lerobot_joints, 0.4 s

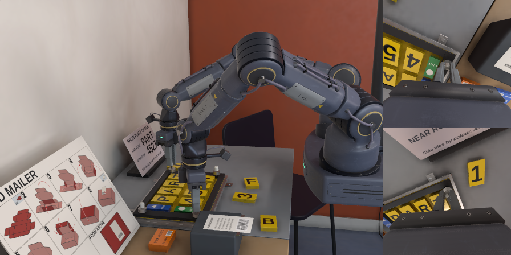R joints -2 76 26 52 -50 68 -127, 630 -56 863, 1 0 -100, -30 -95 0, 13. L joints 31 50 30 101 -62 49 -123, 470 253 856, 0 0 -100, -33 94 0, 13. Torso joints 574. Base. Camera 203 1341 1413, 23 -93 -28, -97 -23 -4
{"right_j1.pos": -1.7, "right_j2.pos": 75.9, "right_j3.pos": 25.9, "right_j4.pos": 51.7, "right_j5.pos": -50.0, "right_j6.pos": 67.5, "right_j7.pos": -127.5, "right_grip.pos": 12, "left_j1.pos": 30.6, "left_j2.pos": 49.8, "left_j3.pos": 29.9, "left_j4.pos": 101.1, "left_j5.pos": -62.2, "left_j6.pos": 49.1, "left_j7.pos": -122.5, "left_grip.pos": 12, "t1.pos": 573.7, "forward.pos": 0.0, "left.pos": 0.0, "turn_left.pos": 0.0}

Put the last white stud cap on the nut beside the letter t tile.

{"right_j1.pos": -1.7, "right_j2.pos": 76.5, "right_j3.pos": 25.9, "right_j4.pos": 50.6, "right_j5.pos": -49.8, "right_j6.pos": 68.0, "right_j7.pos": -128.1, "right_grip.pos": 0, "left_j1.pos": 30.6, "left_j2.pos": 50.0, "left_j3.pos": 29.7, "left_j4.pos": 101.1, "left_j5.pos": -62.4, "left_j6.pos": 48.8, "left_j7.pos": -122.4, "left_grip.pos": 0, "t1.pos": 573.7, "forward.pos": 0.0, "left.pos": 0.0, "turn_left.pos": 0.0}
